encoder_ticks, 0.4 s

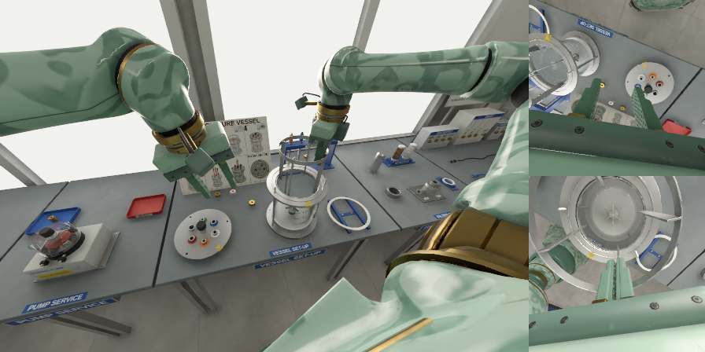R joints -12 110 22 119 140 -101 -138, 370 -391 1122, 1 1 -100, 40 -92 -1, 2. L joints 116 3 -91 91 -96 90 -133, 387 -110 1158, 0 -24 -97, 26 94 -23, 45. Torso joints 368. Base. Head -34 42. Camera 126 -47 1412, 62 -41 -67, -55 -83 0
1912,3295,2302,3397,3636,901,475,2,3364,2079,1008,3086,958,3068,531,45,368,0,0,2048,1665,2522

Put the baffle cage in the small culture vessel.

1838,3267,2296,3417,3533,977,460,0,3364,2080,1008,3086,958,3068,532,45,368,0,0,2048,1665,2522
